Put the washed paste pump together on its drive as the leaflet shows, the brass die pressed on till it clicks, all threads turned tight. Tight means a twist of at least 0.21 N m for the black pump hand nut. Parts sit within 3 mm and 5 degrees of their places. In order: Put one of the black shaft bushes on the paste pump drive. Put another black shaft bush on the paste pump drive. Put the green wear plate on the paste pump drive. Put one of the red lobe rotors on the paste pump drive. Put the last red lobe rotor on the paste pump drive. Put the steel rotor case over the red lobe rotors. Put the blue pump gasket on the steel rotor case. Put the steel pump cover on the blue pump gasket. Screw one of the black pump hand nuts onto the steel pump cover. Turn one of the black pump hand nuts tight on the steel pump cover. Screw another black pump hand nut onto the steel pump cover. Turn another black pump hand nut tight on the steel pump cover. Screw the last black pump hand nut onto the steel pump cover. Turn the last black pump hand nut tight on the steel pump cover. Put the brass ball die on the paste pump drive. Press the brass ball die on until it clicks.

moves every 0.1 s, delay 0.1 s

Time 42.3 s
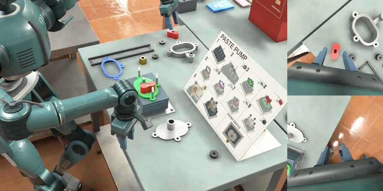C543 R488727443500600500455500411037e419669411 L540746650527595485450500413051e455676638

hold
L499509499
L498518499
L498521499
L499521499
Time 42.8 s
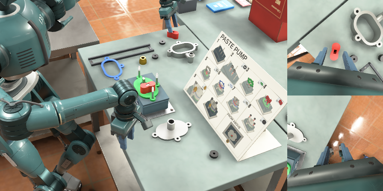C543 R488727443500600500455500411037e419669411 L539751650527595485450500413051e456677638

L500519499
L500515499
L500508500
hold
L500500500
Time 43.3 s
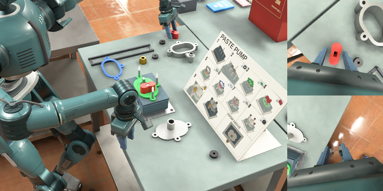C543 R488727443500600500455500411037e419669411 L539758650527595485450500413051e458679636

L500500500500500501460
L500500500500500501460
L500500500500500500460
L500500500500500500463
hold
L500500500
